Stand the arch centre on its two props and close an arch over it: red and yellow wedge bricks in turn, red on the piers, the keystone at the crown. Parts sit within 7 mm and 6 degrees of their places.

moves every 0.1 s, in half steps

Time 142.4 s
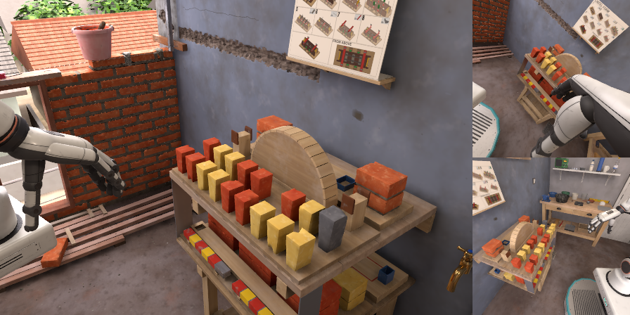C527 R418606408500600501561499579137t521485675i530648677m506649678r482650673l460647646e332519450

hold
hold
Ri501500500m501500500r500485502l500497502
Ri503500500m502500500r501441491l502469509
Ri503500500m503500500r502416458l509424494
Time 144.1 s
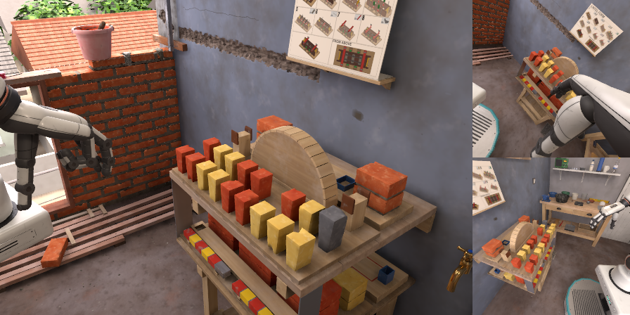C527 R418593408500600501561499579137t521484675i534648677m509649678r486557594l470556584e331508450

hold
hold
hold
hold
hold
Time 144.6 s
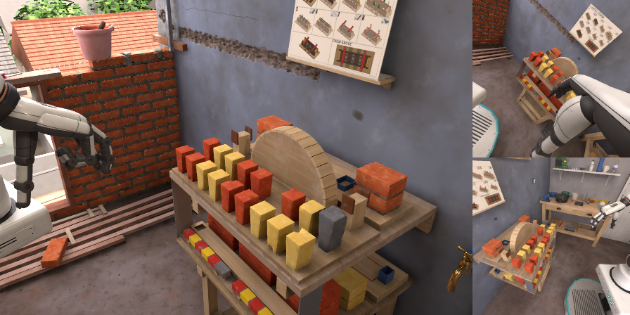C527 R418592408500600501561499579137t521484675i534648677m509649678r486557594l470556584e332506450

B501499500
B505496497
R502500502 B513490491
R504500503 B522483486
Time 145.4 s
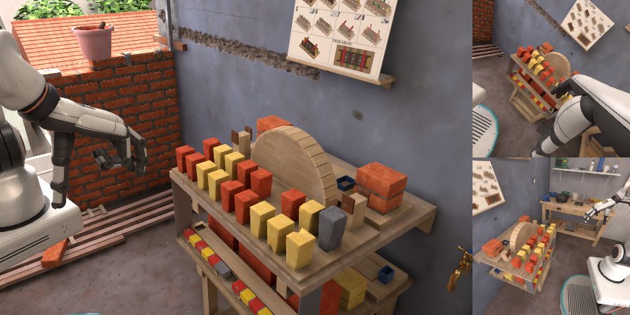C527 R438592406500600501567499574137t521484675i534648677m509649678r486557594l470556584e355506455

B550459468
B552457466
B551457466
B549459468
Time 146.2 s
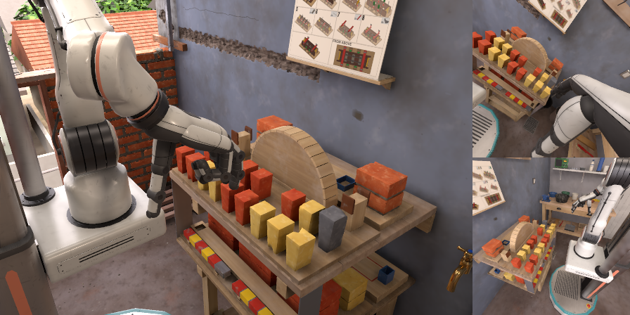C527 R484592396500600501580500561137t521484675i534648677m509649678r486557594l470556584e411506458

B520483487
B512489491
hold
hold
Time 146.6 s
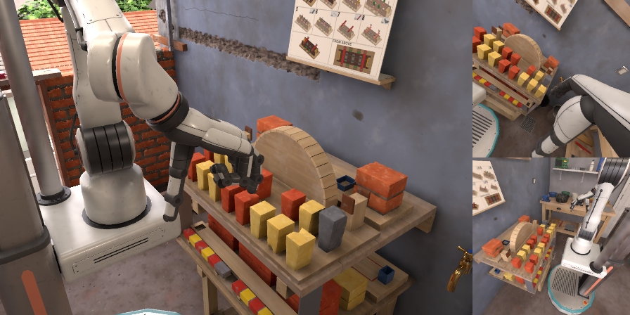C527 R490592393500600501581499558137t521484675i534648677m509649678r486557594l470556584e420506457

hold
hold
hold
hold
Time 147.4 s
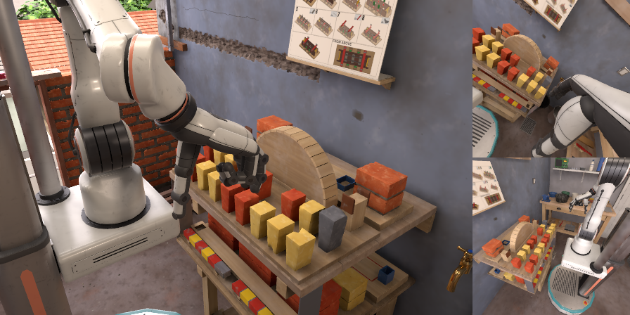C527 R494593397500600502581499558128t522491676i534638678m509642678r486557594l470556584e419506457

R574526558504500503500t500513500i500490499m500488500
R581530563506500501500t500512500i500489500m500488500
R586532568506500499500t500506500i500495500m500488500
R586534568506500499500t500506500i500496500m500495500
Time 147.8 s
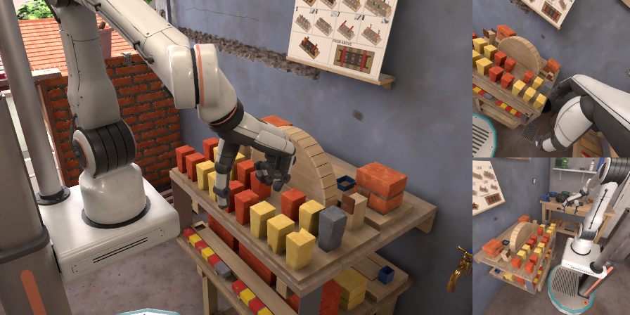C527 R510599410496600505581500559099t522506677i534625678m509626678r486557594l470556584e421505452

R586532568506502499500t500502500i500499500m501500500
R587532566506502499500t500508500i500496500m500498500r500500499l501500499
R585532566506502499500t500501500i500499500m500498500r499500500l501500500
R586532568506502499500t500505500i500497500m500497500r500500499
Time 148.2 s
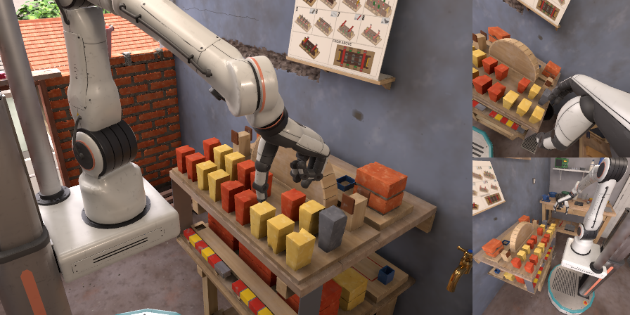C527 R528606425493599509581501558090t522512677i534622678m509624678r486557593l470556584e428505446

R584532568t500498500i500501500m500499500r500500501
R586532568503502496500
R584532568503502496500
R584532568
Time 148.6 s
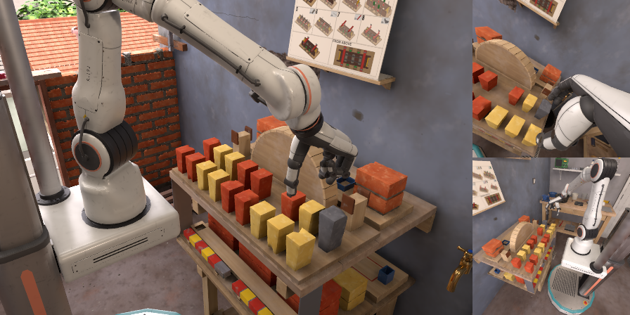C527 R546613440491599511582501558091t522510677i534623678m509623678r486557594l470556584e441507442

R584532568
R584532568
R586534570
R582534567
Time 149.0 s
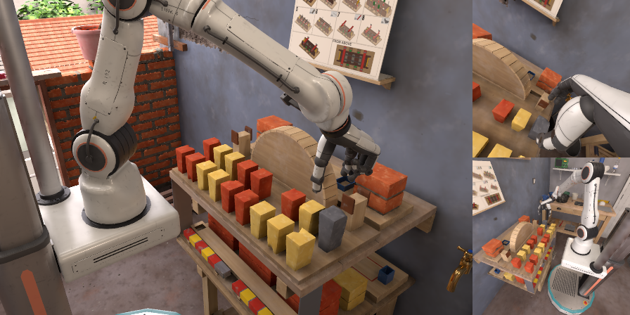C527 R564620455491599511582501558092t522510677i534623678m509623678r486557594l470556584e456511442

R582534567
R581534565
R570534557
R556534546
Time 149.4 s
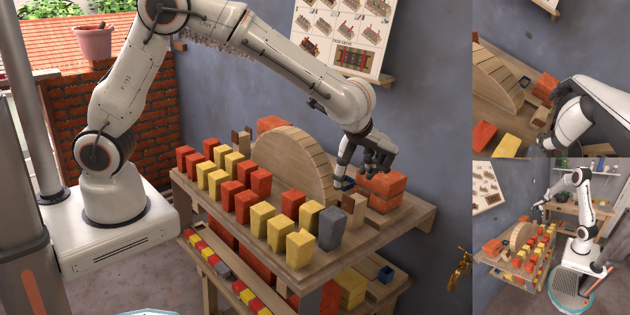C527 R580627469491599511582501558092t522510677i534623678m509623678r486557594l470556584e471518445

R537526528
R522520515
R509510504
R504506499
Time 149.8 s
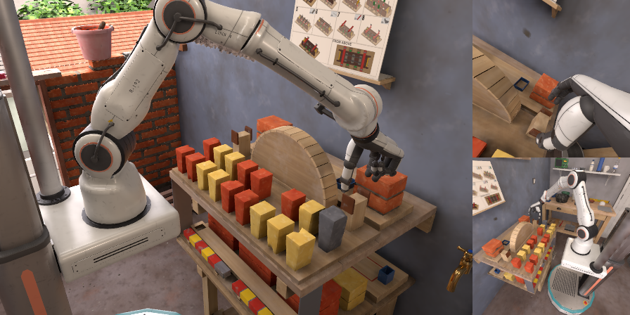C527 R586632473492599511582500557092t522510677i534623678m509623678r486557594l470556584e476521446

hold
hold
R500500498
hold
hold
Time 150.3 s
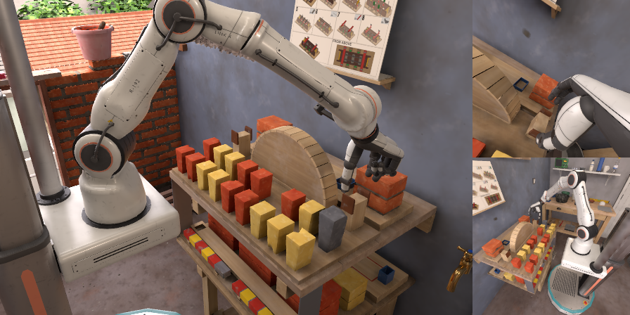C527 R586632473493599511582499557092t522510677i534623678m509623678r486557594l470556584e476521446

R500500498500500502500
R499510496
R499524496
R497540495502498500500
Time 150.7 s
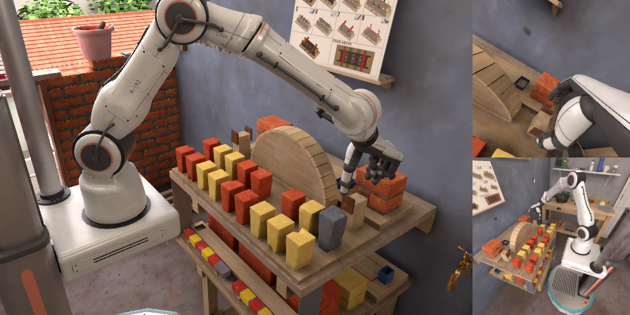C527 R585635473492599511582500557092t522510677i534623678m509623678r486557594l470556584e477522446

R497550495
R497552495t500506500i500494500m500494500
R499540496t500512500i500489500m500489500
R501524496t500512500i500488500m500488500
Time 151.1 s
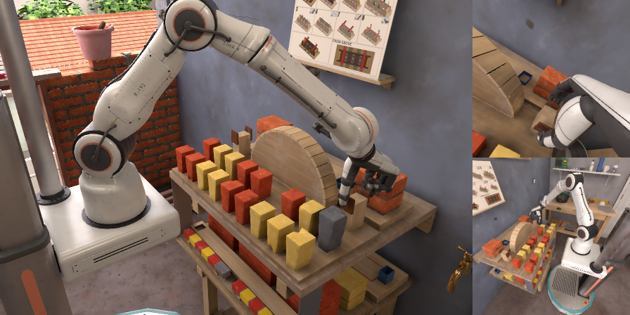C527 R585644472492599512582500558076t522518677i534615678m509615678r486557594l470556584e481525445

R502510498t500511500i500488500m500488500
Rt500502500i500499500m500498500r500500499
R500502498t501516498i499494499m500494498r500500497l500500498
Rt502532494i498487498m500488496r500500496l500500496
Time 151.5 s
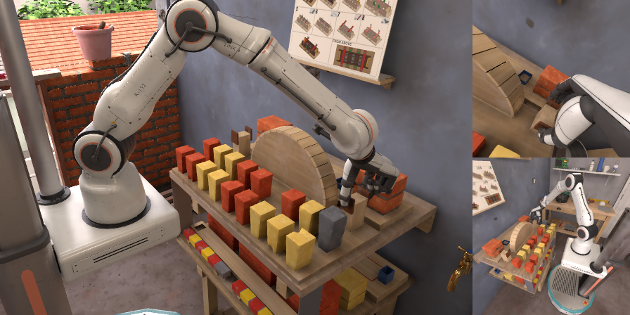C527 R585645473492599512582500558067t522522677i534611678m509611678r486557592l470556583e481525445

Rt502539491i498482497m499483495r500500496l501500496
Rt502537492r500500496l501501496
Rt503540490i499478496m499479494r500500496l501501496
Rr500500496
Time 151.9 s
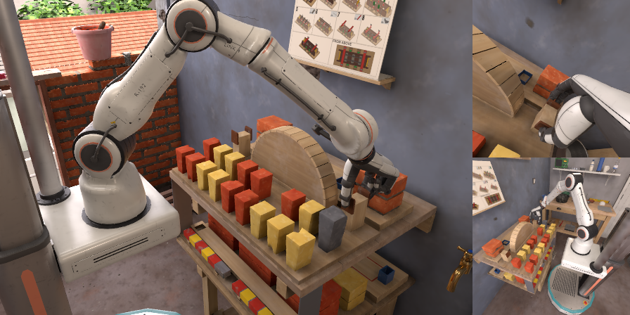C527 R585645472492599512582500558066t521524676i534610678m509610678r486557587l470557578e481525445

R501502496t503539491r500501496l500501497
Rt503538491i498479497m500480495r499501496l500501497
Rt503536492i498480497r499501496l500501497
Rt502535492i498481497m499481495r499501497l500501497
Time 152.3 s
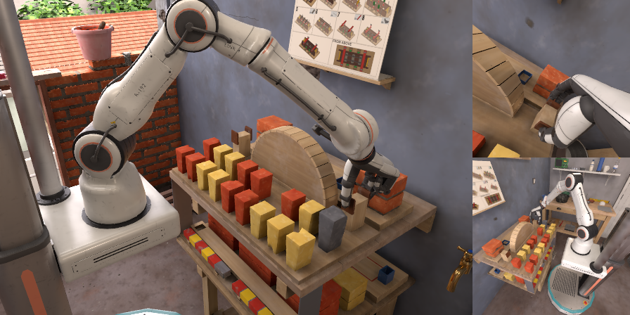C527 R585645472492599512582500558066t522523676i534610678m509610678r486558582l470558574e481525445

Rt502533493i498482497m499482496r500502498
R500500498t502531493i499483497m499483496r500502498l500501498
R500484500t502531494
R501462504m500484496r499502499
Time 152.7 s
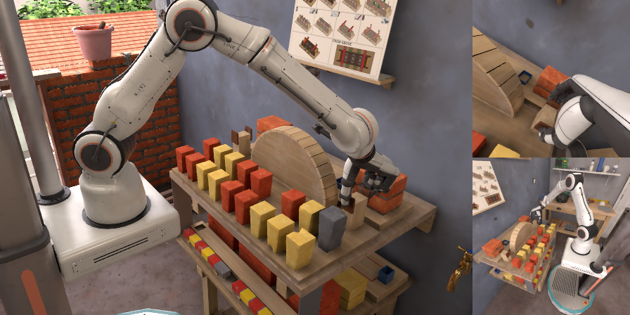C527 R585643473492599512582500558066t521523676i534610678m509610678r486560580l469559572e481525445

R503434517t502531494i499484498
R502420529
R502414543
R502416551
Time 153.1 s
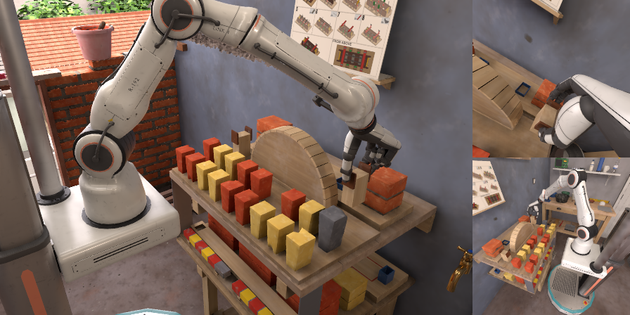C527 R585626480492599512582500558066t521523676i534610678m509610678r485561580l469559572e474520448

R504420562
R507426569
R507440577
R509454579
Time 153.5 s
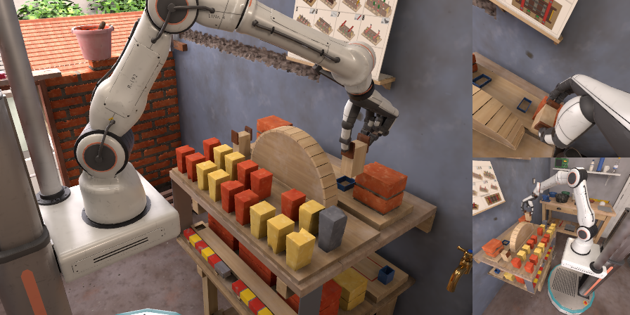C527 R586611496492599511582500558066t521523676i534610678m509610678r485561580l469559572e470518452

R510478582502498500500
R511500576
R515528570
R517548569
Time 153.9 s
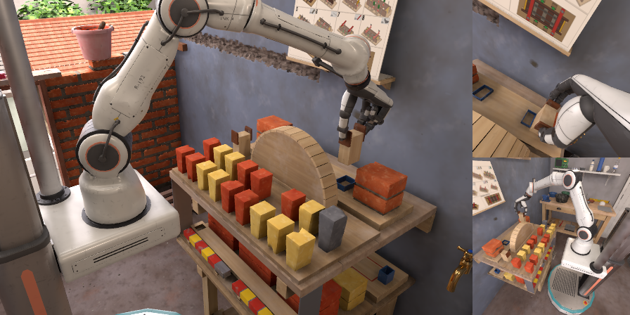C527 R589613513491599511581501558066t521523676i534610678m509610678r485561580l469559572e474520458

R521570559
R519578547
R516578532
R511564518
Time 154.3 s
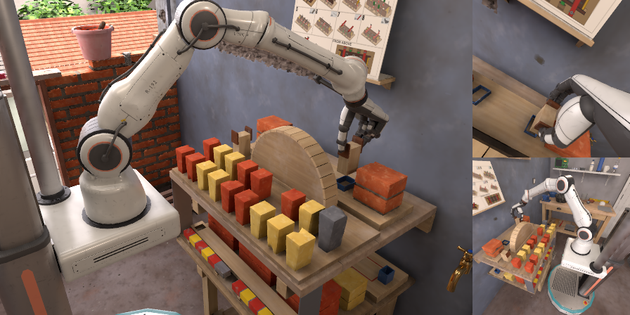C527 R593629522491599511581501559066t521523676i534610678m509610678r485561580l469559572e482528464

R507544507
R502526500
R501514496
hold
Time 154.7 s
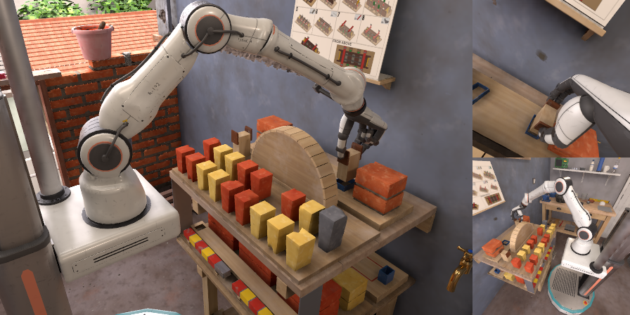C527 R593634523491599512581500558066t521523676i534610678m509610678r485561580l469559572e485530465

Rt503531494r500501499
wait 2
R500500498
R500502498
R500512498
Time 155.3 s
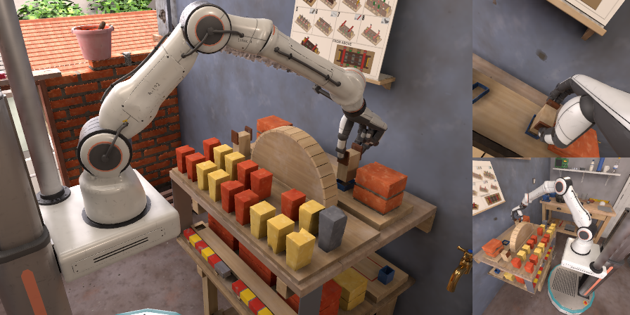C527 R593635523492599512581500558066t522523676i534610678m509610678r486561579l469559572e485530465

R498522498
R498528498
R498526498500502500500
R500522498
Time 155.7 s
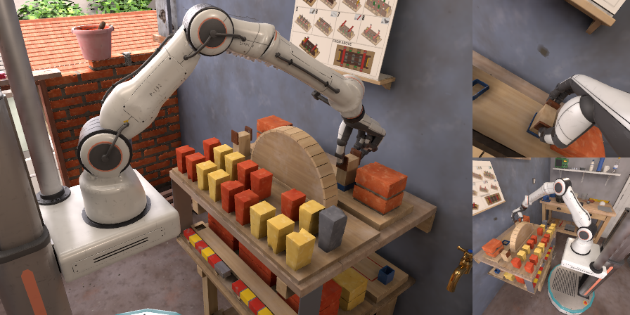C527 R593640523492599512582500558066t522523676i534610678m509610678r486561579l469559572e486532466

R500516498
R500510498
hold
R501502496
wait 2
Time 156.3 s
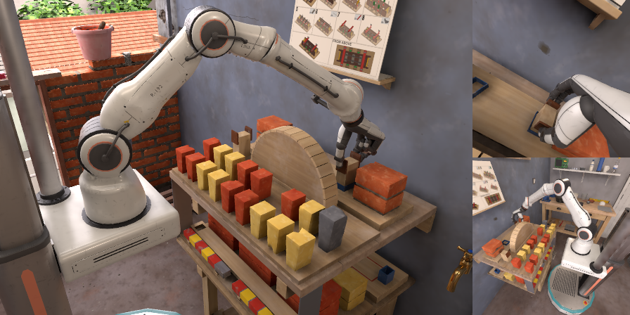C527 R593643524492599512582500558068t522522677i534610678m509610678r486561579l469559572e487533466

R500504498t501516498i499492499m499492499
Rt499500500i499500500m500499500
Rt500499500i500501500m500501500
Rt500499500i500502500m500502500
Rt500499500i500502500m500502500
R498498498t500498500i500503500m500503500
R495478503t500492500i500508500m500508500r500498505l501498505
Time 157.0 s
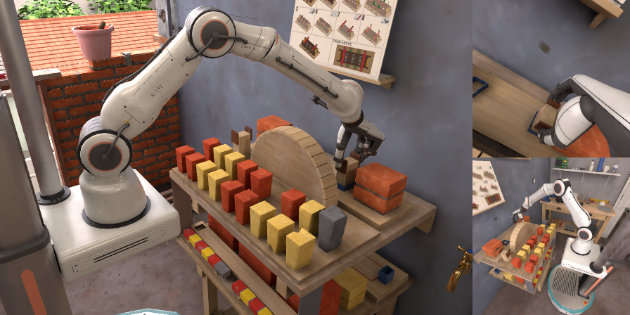C527 R593643523492599512582500558072t522519677i534613678m509613678r486561579l469559572e487533466

R489460512i500506500m500507500l500498504
R473446533496500499500t499496500m500504500r500497509l501497508
R457444551492500500500r500499506l501499504
R448446565490500498500r500500505
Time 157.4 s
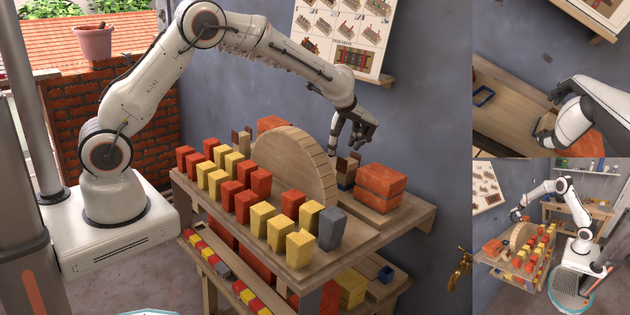C527 R587633530492599509582501557085t521513677i534619678m509619678r486558588l469556579e480527468

R443454570491500496500r500500503l500500502
R436462573493500496500r500500503l500500502
R434466575493498496500r500500503l500500502
R430470576495498497500r500499502l501500502
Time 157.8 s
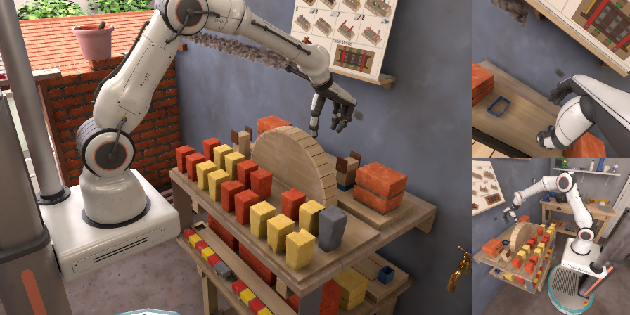C527 R574624546495600503582502557085t521513677i534619678m509619678r486558592l469556582e470522473

R426474575496500497500r500499502l501500502
R420480572496500497500l501500502
R419486569495500497500l500499502
R412492564494498499500
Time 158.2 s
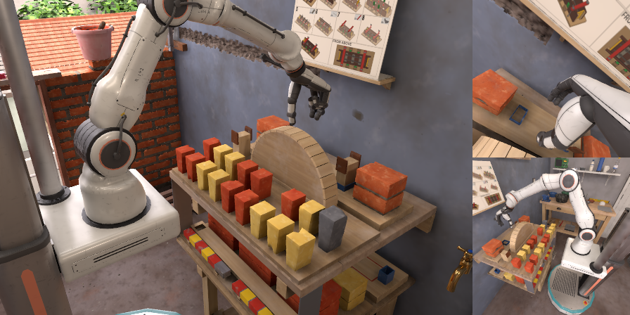C527 R558620562498600499582502557085t521513677i534619678m509619678r486557594l470556584e461518477

R407498555494498499500
R403508546494500499500
R402514540495500497500
R399520537495498497500
